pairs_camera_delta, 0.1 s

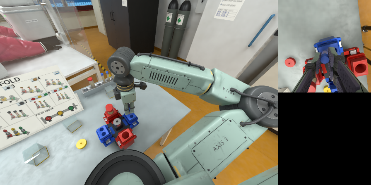R -51 78 474, 0 69 72, 36 68 -65, 16. Base. Head -17 46. Camera 550, 0 -70 -72

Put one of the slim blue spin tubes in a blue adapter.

position x=+0 y=+1 z=+1 rotation rx=+0.0 ry=-0.3 rz=-0.4 grip=+14 | base forward=+0 left=+0 turn_left=+0.0 | head pan=+0.1 tilt=+0.0
